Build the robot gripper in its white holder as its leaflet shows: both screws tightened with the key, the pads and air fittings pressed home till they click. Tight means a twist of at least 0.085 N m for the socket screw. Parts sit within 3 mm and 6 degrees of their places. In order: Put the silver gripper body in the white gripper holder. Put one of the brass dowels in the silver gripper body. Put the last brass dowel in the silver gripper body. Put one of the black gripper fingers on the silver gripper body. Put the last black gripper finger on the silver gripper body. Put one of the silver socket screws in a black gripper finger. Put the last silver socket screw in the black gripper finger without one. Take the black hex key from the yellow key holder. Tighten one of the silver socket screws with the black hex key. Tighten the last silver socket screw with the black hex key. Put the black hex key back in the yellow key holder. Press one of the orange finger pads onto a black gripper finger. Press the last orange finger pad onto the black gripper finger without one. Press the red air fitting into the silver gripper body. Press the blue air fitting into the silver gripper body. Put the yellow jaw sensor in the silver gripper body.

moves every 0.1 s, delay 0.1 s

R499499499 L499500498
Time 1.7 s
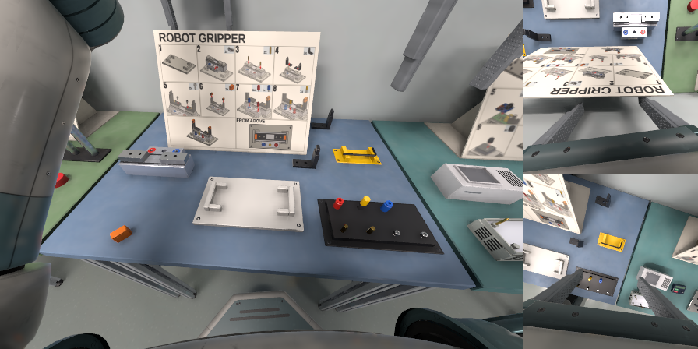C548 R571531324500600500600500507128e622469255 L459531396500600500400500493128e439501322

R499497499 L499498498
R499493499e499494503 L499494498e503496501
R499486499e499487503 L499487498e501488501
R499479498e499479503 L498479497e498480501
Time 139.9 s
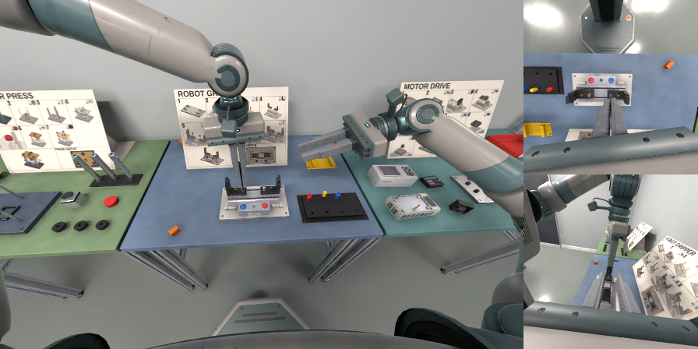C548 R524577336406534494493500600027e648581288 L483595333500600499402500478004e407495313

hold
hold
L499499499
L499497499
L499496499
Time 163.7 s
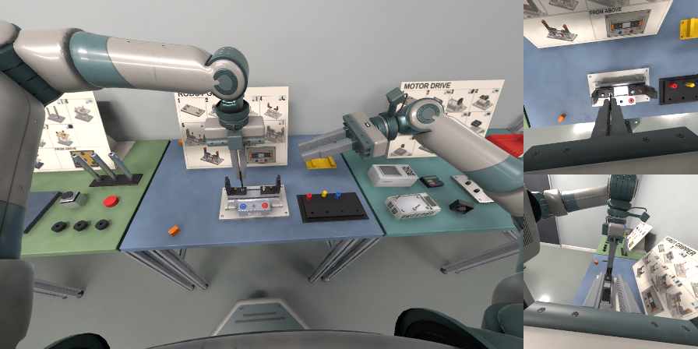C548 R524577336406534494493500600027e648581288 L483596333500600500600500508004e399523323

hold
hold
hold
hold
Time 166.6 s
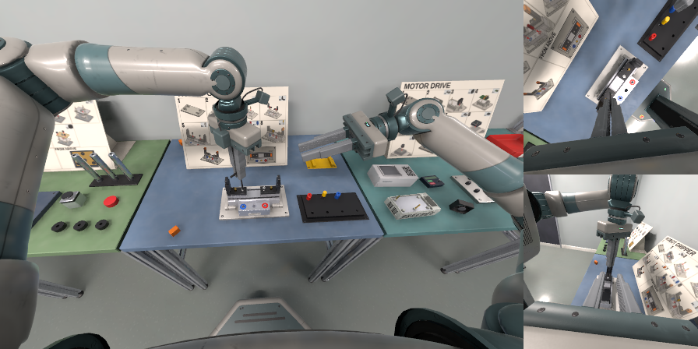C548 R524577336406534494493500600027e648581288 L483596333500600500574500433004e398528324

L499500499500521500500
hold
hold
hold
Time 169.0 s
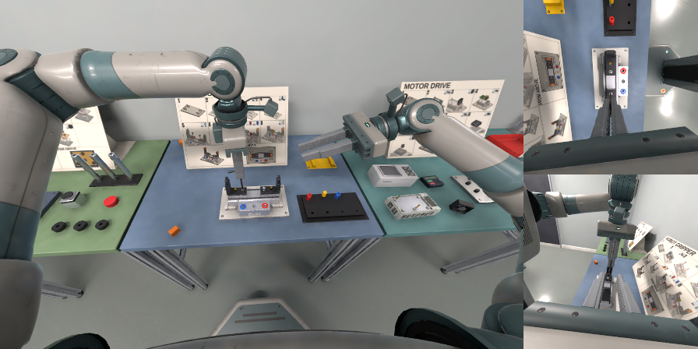C548 R524577336406534494493500600027e648581288 L482596334500600501518501402005e398532325

L499500498
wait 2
L499500498499490500500
L499500498499480500500
L499499498500480500500e500495499
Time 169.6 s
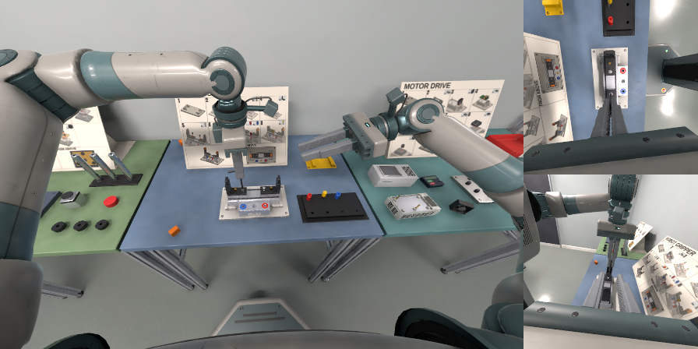C548 R524577336406534494493500600027e648581288 L482596334500600500519500402005e398532325

L499497498
L499493498
L499490499500499500500
L499491499
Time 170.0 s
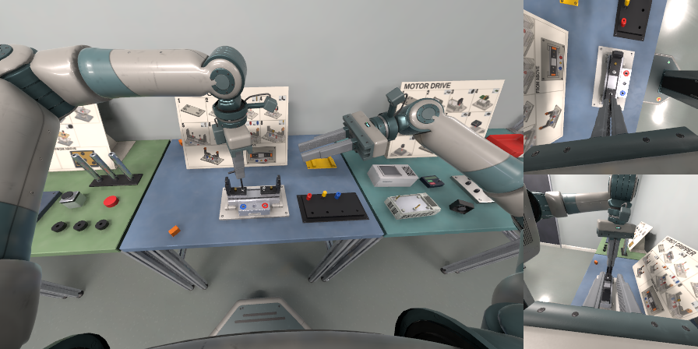C548 R524577336406534494493500600027e648581288 L482596333500600500536500407004e398530325

hold
hold
hold
L499497499500498500500
L499494499500496500500
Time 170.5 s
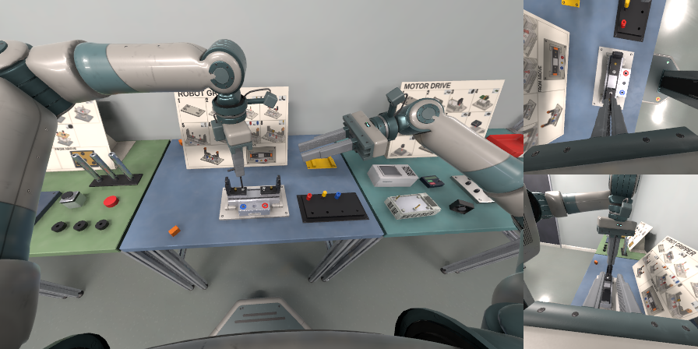C548 R524577336406534494493500600027e648581288 L482594333500600500536500407004e398529324

L500493499500492500500
L500493499500486500500
L501494499500479500500
L501494499500472500500e502489498
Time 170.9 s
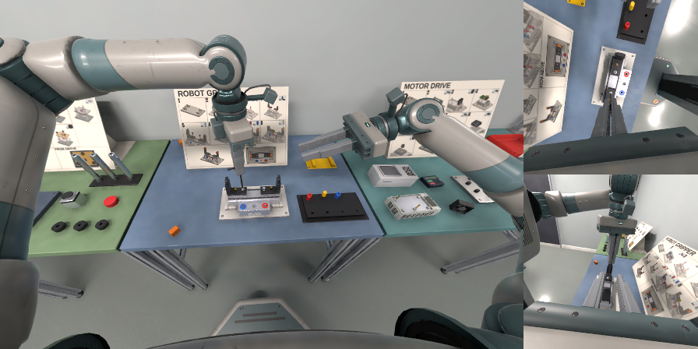C548 R524577336406534494493500600027e648581288 L483592333500600500543500410004e398528324

L502494499500464500500
L503493499500457500500
L505493499501450500500
L506494499501444500500e508482497
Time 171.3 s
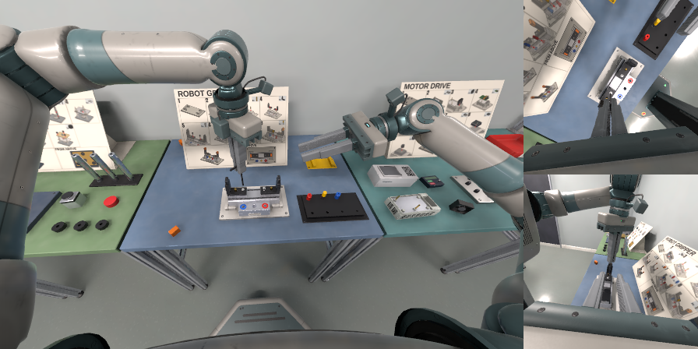C548 R524577336406534494493500600027e648581288 L483590334500600500574500433004e399524323

L507495499501439500500e509479496
L508495499500435500500e510479496
L508496499500434500500e511479496
L509496500500433500500e512479496
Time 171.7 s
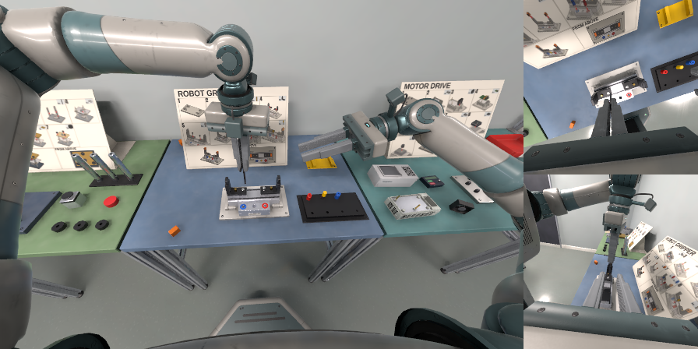C548 R524577336406534494493500600027e648581288 L486588334499600500600501496004e402517322

L509497500500433500500e513479495
L510497500501433500500e514479495
L510498500501434500500e514478494
L510498500501434500500e515478494
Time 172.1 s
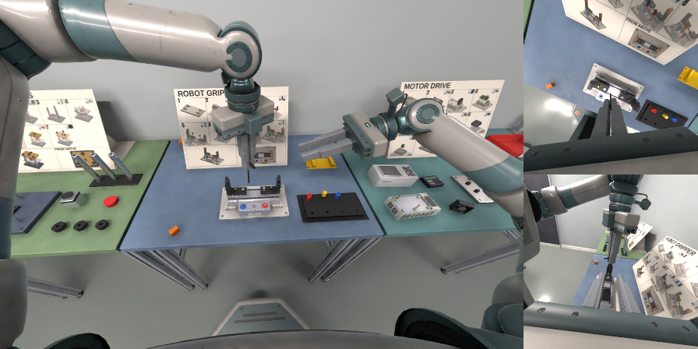C548 R524577336406534494493500600027e648581288 L489588334499600500574501568004e406509320

L509499499501434500500e515478493
L508499499501433500500e516478492
L508499499501433500500e517477492
L508499500501433499500e517477491
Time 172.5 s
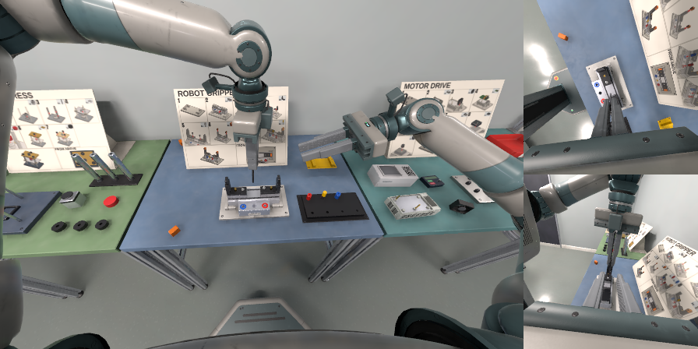C548 R524577336406534494493500600027e648581288 L493587334499600500505500600004e412501318

L507500500501433499500e518477490
L507501500501433499500e520476488
L506501500500433499500e522476487
L506501500501434499500e524476487
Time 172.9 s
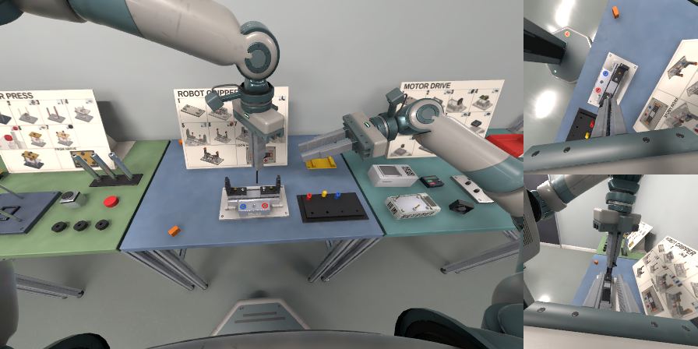C548 R524577336406534494493500600027e648581288 L496588335499600501433499574004e418493314

L505501499501434500500e524476486
L505502499501434500500e526477485
L504503499501437500500e527478484
L504503500501440499500e525482486
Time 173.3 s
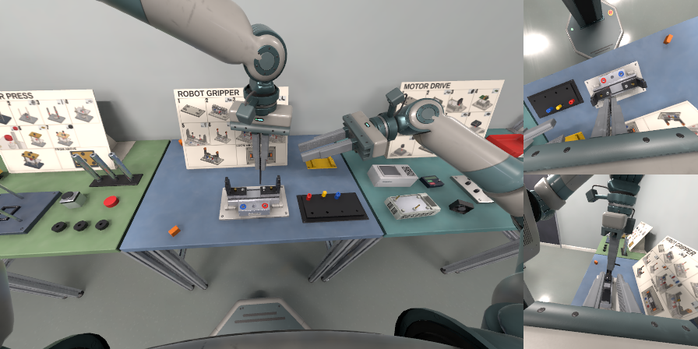C548 R524577336406534494493500600027e648581288 L498589335499600501400499505004e426484309

L503503500501447499500e516491493
L502503500501453499500e511496497
L500504499501461500500e504503503
L500503499501467500500e504503504
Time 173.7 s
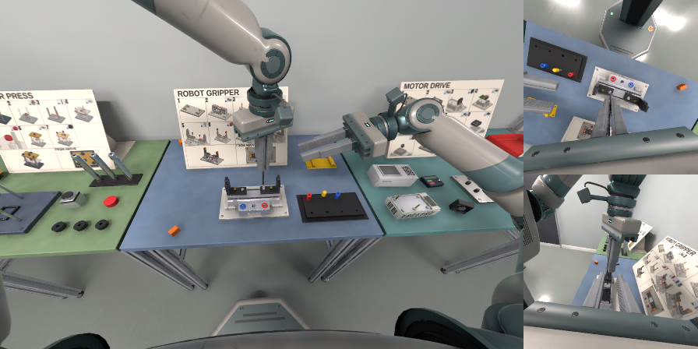C548 R524577336406534494493500600027e648581289 L499590335499600501417499444004e432479305

L500503498501475500500
L500503499501482500500
L500505499500490500500
L499506499500495500500
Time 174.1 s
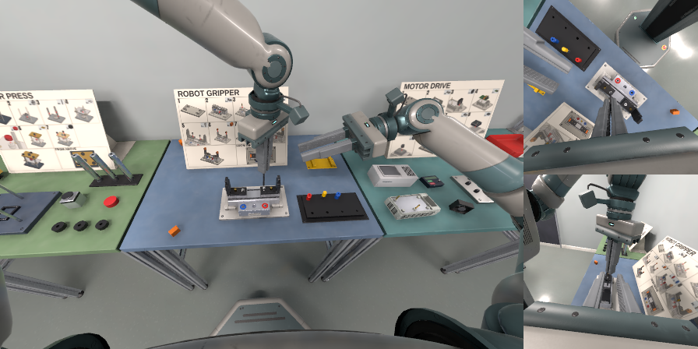C548 R524577336406534494493500600027e648581288 L500592335498600501441500420004e434479305

hold
hold
hold
hold
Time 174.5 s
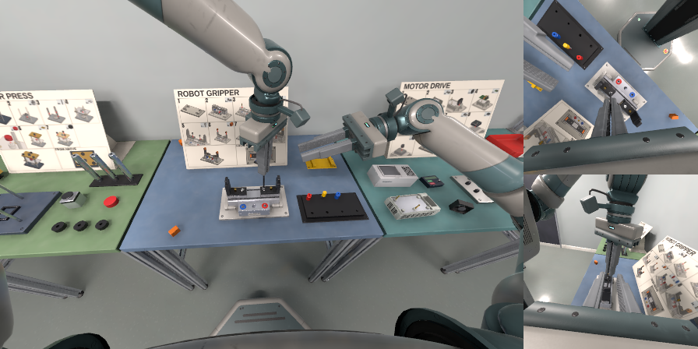C548 R524577336406534494493500600027e648581288 L500593335498600501444500417004e435480306

L500500499
L499502499
L499504499500500499500
L499504499
L499504499
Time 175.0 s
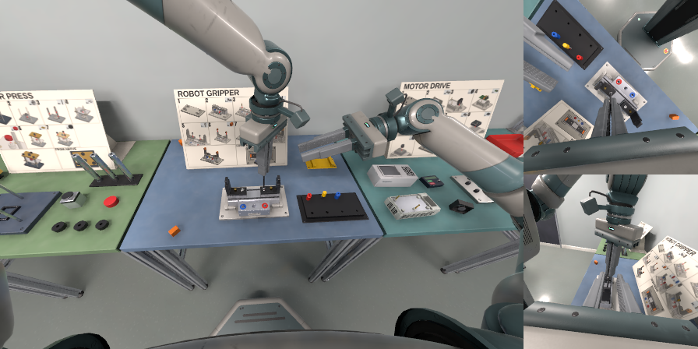C548 R524577336406534494493500600027e648581288 L500594335498600501444500417004e435480306

L499503498
hold
L499501499
hold
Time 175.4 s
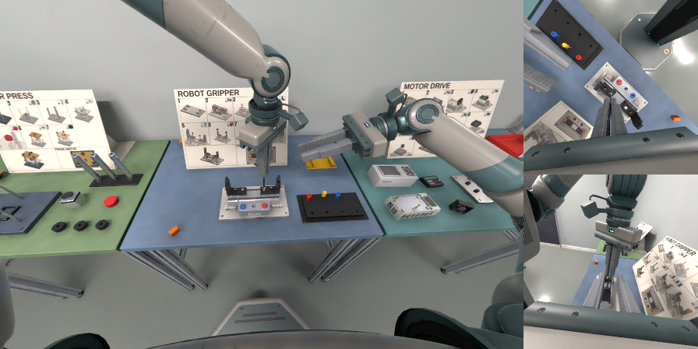C548 R524577336406534494493500600027e648581288 L500596335499600501444500417004e435480307

L499500499
hold
hold
L499500499500513500500
L500500499500527500500
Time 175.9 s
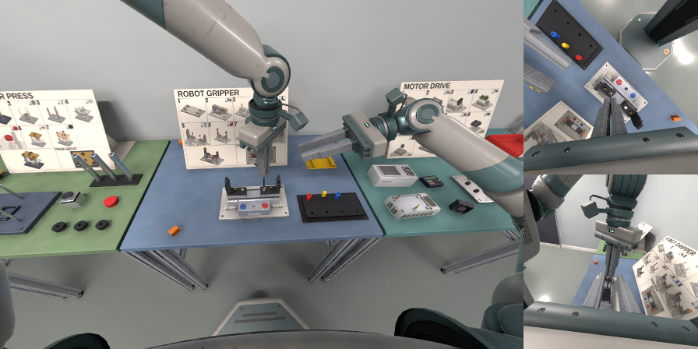C548 R524577336406534494493500600027e648581289 L500596335499600501444500417004e435481307

L500500499500545500500e485519515
L500500499500556500500
L500500499500563499500e479527519
L500500499500566499500
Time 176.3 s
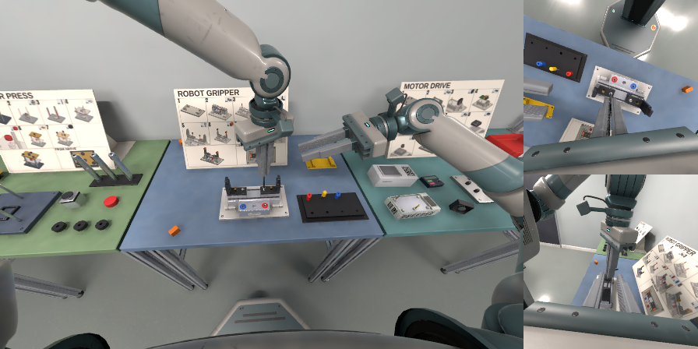C548 R524577336406534494493500600027e648581288 L500595335499600502410500455004e431485310

L500500499499567499500e480530519
L500500499499567500500
L501500499499567500500
L501500498500567500500e486530516
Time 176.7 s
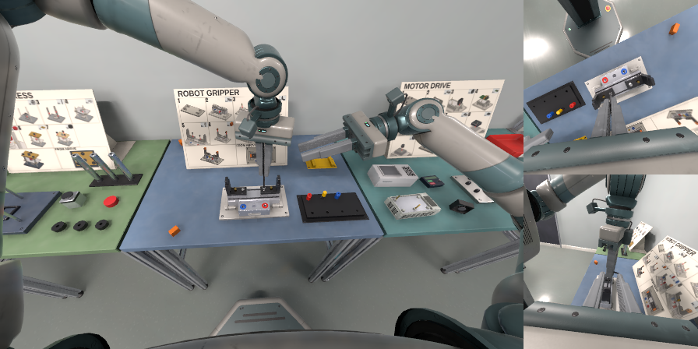C548 R524577336406534494493500600027e648581288 L500595335500600501405500531004e424494316

L500500498500567499500
L500500498500567499500e489527513
L500500498500567499500
L500500497500567500500e493524511
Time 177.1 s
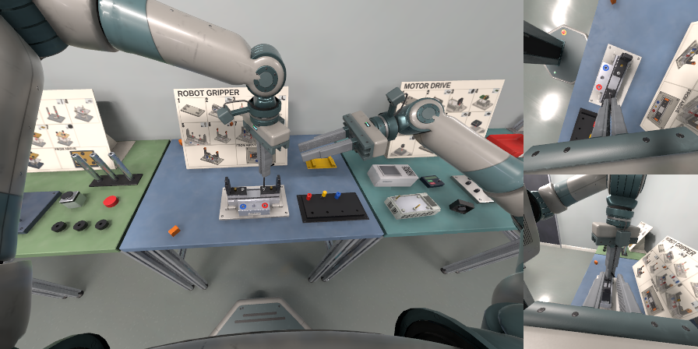C548 R524576336406534494493500600027e648581288 L501595335501600501455500589004e419503321

L499500497500566500500
L499500497500566500500e495523509
L499500498499566499500
L499500498499567499500e497523509
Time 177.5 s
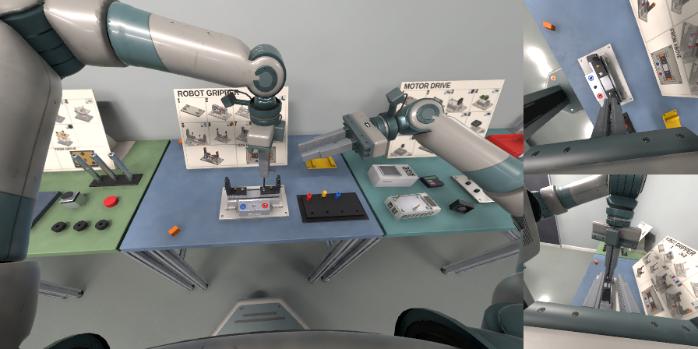C548 R524577336406534494493500600027e648581288 L500595335501600500531500595004e417511324

L498500498499567499500
L498500498500567500500
L498500498500566500500e500520507
L498500498500566500500
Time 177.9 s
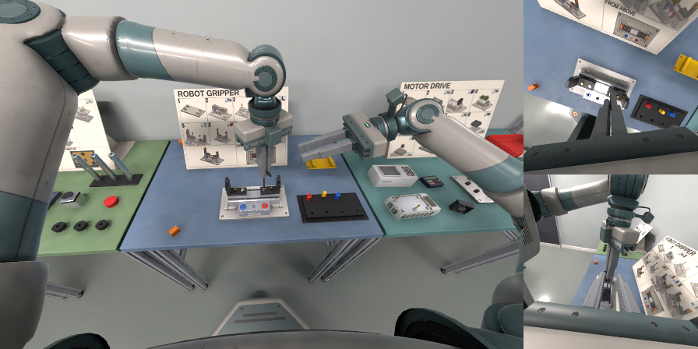C548 R524577336406534494493500600027e648581288 L500596334500600498589500546004e416519327

L498500498500566500500e501517505
L498500499500567500500
L498500499499567500500e501517505
L498500499499565500500
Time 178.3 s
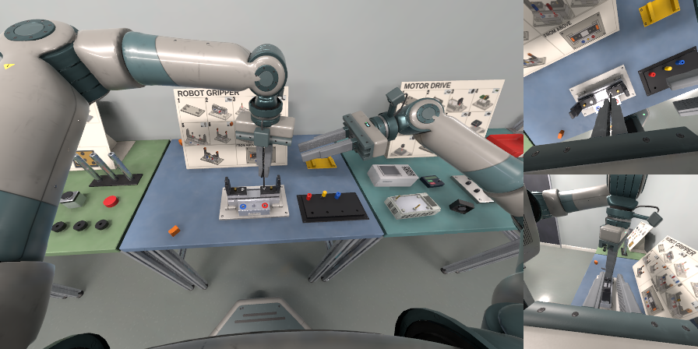C548 R524576336406534494493500600027e648581288 L500595334499600499595501470004e416524329

L498500499499558500500
L499500499500547500500e501511503
L499500499500530500500
L499500499500515500500
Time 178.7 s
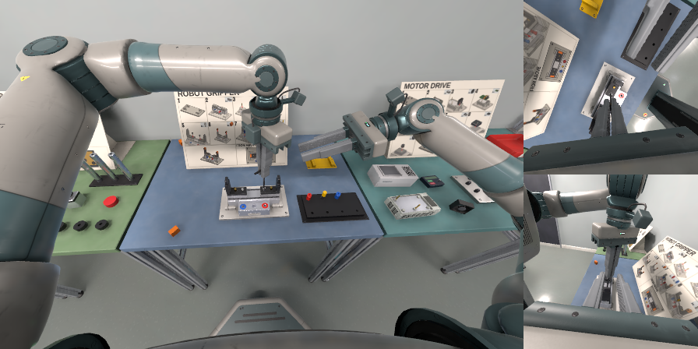C548 R524577336406534494493500600027e648581288 L500595334498600499558500418004e416529330

hold
hold
hold
L499496499500494500500
L499493499500487500500
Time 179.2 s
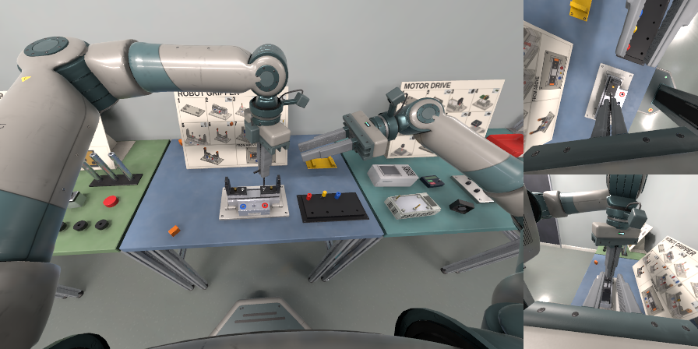C548 R524576336406534494493500600027e648581288 L500595335498600499551500414004e416529330

L499492499500476500500
L499493498500466500500
L500496498500453500500e500487497
L500498498501443500500e500485496
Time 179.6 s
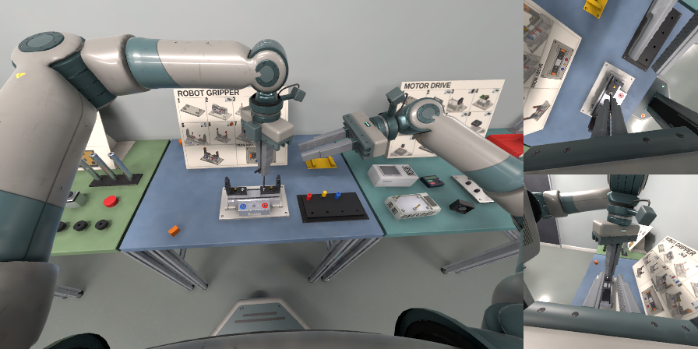C548 R524576336406534494493500600027e648581288 L500594334498600498569500428004e416527330

L501499499501436500500
L500500498500434500500e500485495
L500499499500433500500
L500499499500433500500
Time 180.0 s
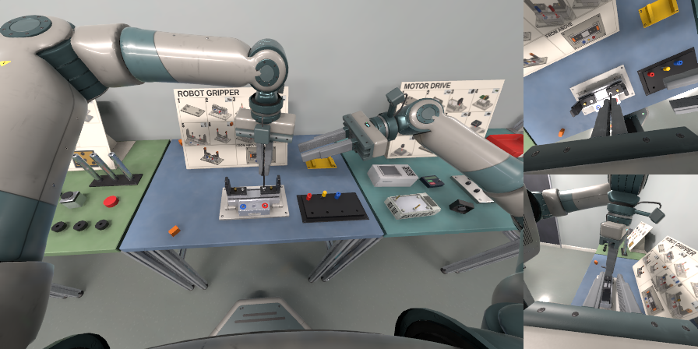C548 R524577336406534494493500600027e648581288 L500594334499600498599501490004e416522328

L500499499500432500500e501482494
L500499499500432500500
L500499500500432500500e502478492
L500499500500433500500
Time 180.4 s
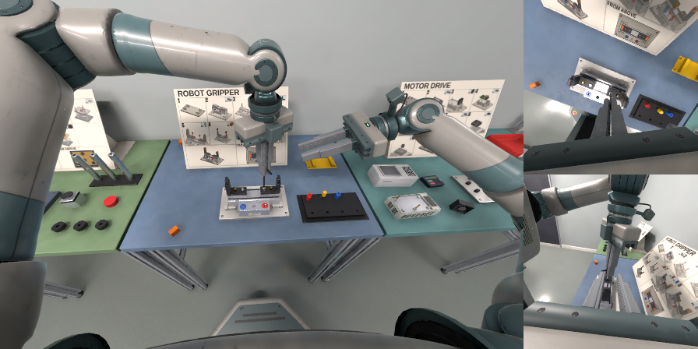C548 R524577336406534494493500600027e648581288 L500594334501600498577501564004e416516326

L500499500501433500500
L499499500500433500500e506479491
L499499500500432500500
L499499500500432500500
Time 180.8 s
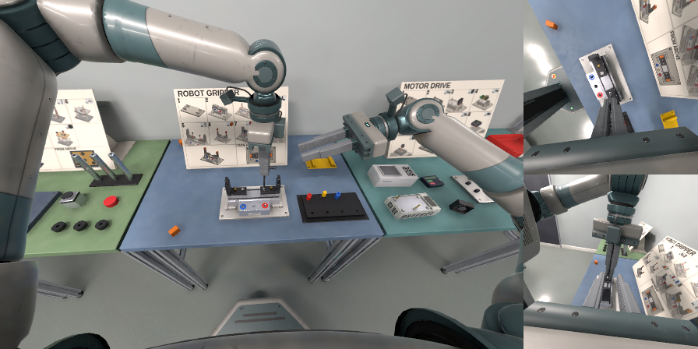C548 R524577336406534494493500600027e648581288 L501594335502600500509500600004e417508323

L499499500500432500500e510476489
L498499500500433500500
L498499500500433500500e513474487
L498499499500433500500
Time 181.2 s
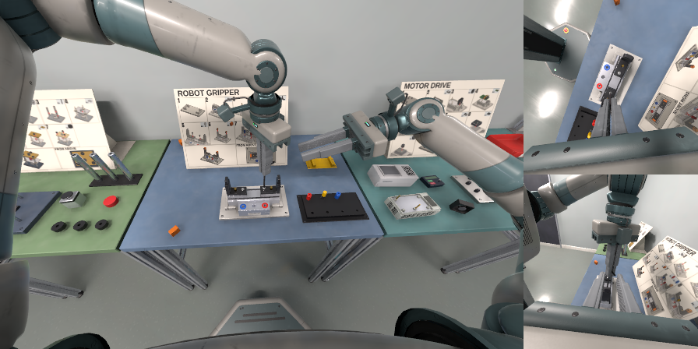C548 R524576336406534494493500600027e648581288 L501594335501600501435500576004e420500319

L498499499500432500500e517474486
L498499499500432500500
L498499499500432500500e521473483
L498499499500432500500
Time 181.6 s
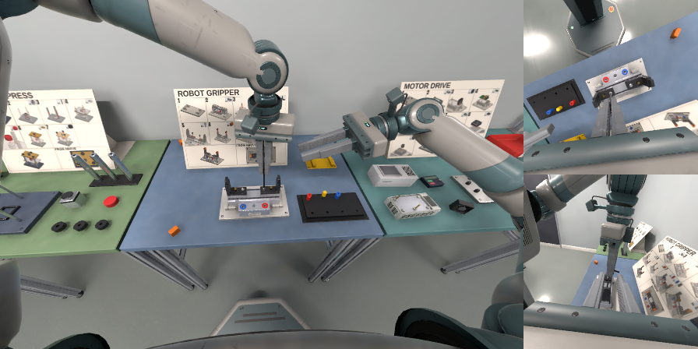C548 R524577336406534494493500600027e648581288 L500594335500600501400500507004e425491314

L498499499500433500500
L498499499501434500500
L498499498501442500500e516487489
L498499498501452500500
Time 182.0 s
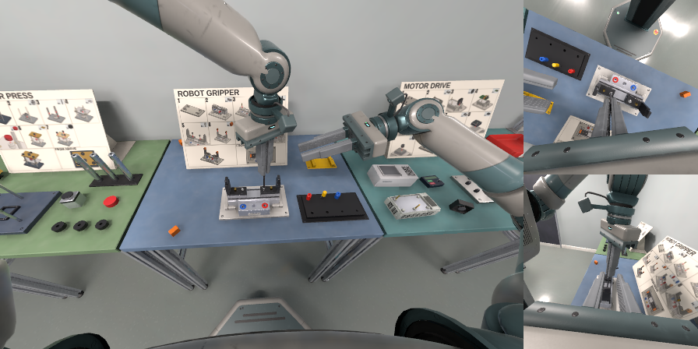C548 R524577336406534494493500600027e648581288 L500594335499600501425500434004e432482308

L499500498500470500500
L498502499500485500500
L499503499500495500500
L499504499
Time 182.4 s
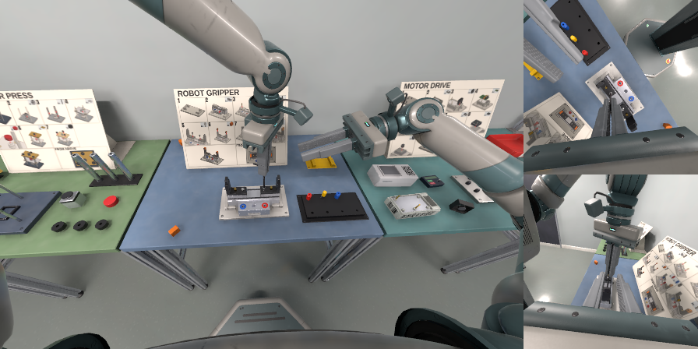C548 R524576336406534494493500600027e648581289 L500594335498600501460500408004e436479306

L499503499
L499502499
hold
hold
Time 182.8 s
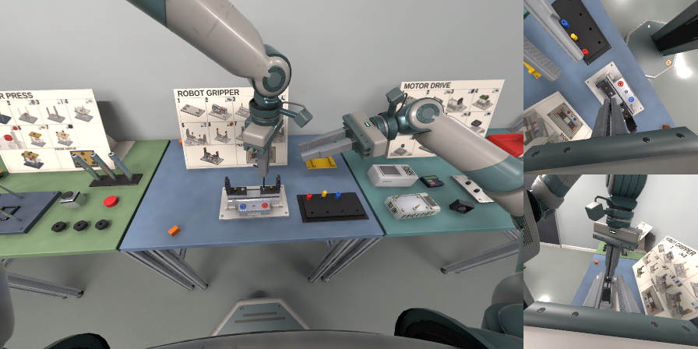C548 R524576336406534494493500600027e648581289 L500595335498600501461500408004e436480306

L499500499500514500500
L499500499500529500500
L500500500500547500500
L500500500500558499500e478525520
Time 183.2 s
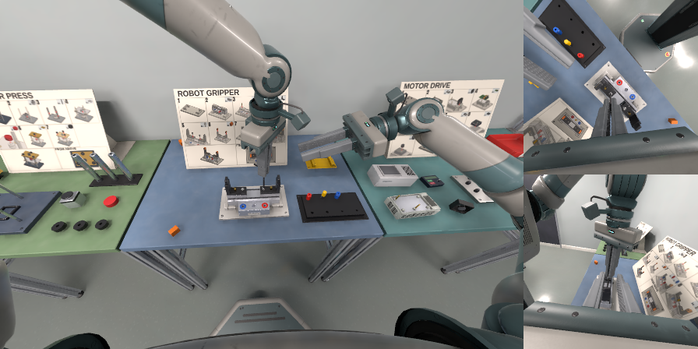C548 R524576336406534494493500600027e648581289 L500595335498600501444500417004e435481307

L500500500499565499500
L500500499499568499500e478529520
L500500499500569499500
L501500499500569499500
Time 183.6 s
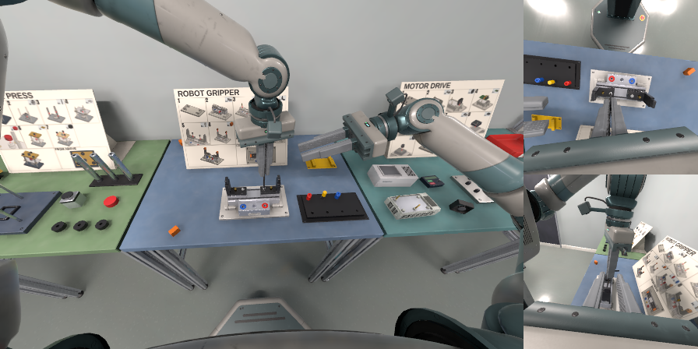C548 R524577336406534494493500600027e648581288 L500596335499600502403500478004e427489313

L501500498500568500500e484531518
L500500498499568500500e487529516
L500500498499568500500
L500500498499569499500e489529514
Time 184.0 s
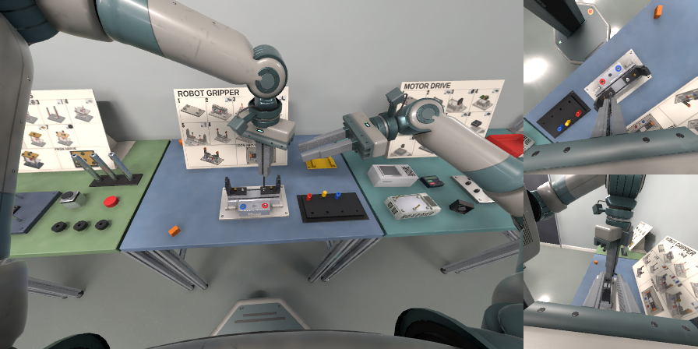C548 R524577336406534494493500600027e648581288 L500596335501600502416500555004e421499319

L500500497500569499500
L499500497500569499500
L499500497500569500500e494526511
L499500497500569500500
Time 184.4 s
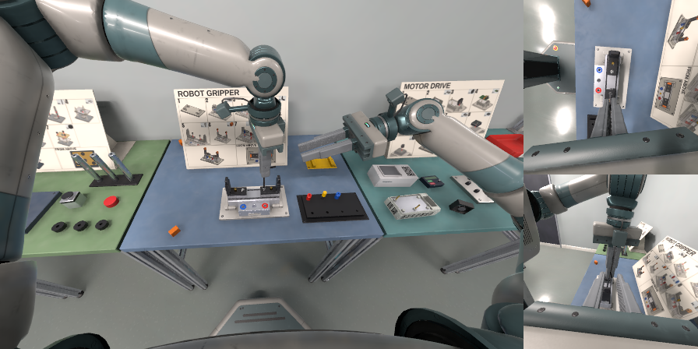C548 R524577336406534494493500600027e648581288 L501596335502600500482500598004e418508323

L499500498500569500500e498523509
L499500498500569500500
L499500498500568500500e499522508
L498500498500568499500
